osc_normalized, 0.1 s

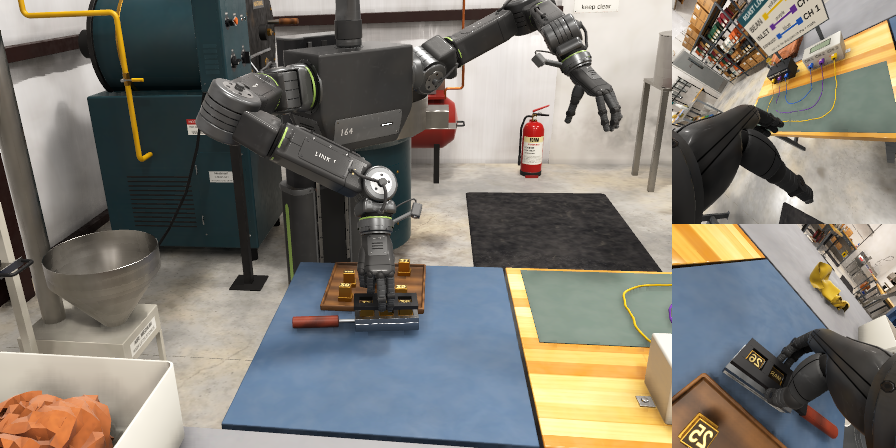R 520 -252 58, -8 6 -100, 82 -57 -10, 38, tips 13 13 104, 20 64 106, 6 64 105, -8 36 49, -18 35 44. L 502 306 289, 0 0 -100, -100 0 0, 81, tips 13 10 103, 18 -89 104, 3 -89 105, -11 -90 102, -24 -88 86. Base. Camera 1324 -850 598, -79 49 -37, 54 84 -4

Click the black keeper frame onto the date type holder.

[0.002, -0.002, -0.007, -0.005, -0.009, 0.001, 0.42, 0.000, 0.000, 0.000, 0.000, 0.000, 0.000, 0.000, 0.000, 0.000, 0.000, 0.000, 0.000, 0.000, 0.000, 0.000, 0.000, 0.000, 0.000, 0.000, 0.000, 0.000, -1.00, 0.000, 0.000, 0.000, 0.000, 0.000, 0.000, 0.000, 0.000, 0.000, 0.000, 0.000, 0.000, 0.000, 0.000, 0.000, 0.000, 0.000, 0.000]
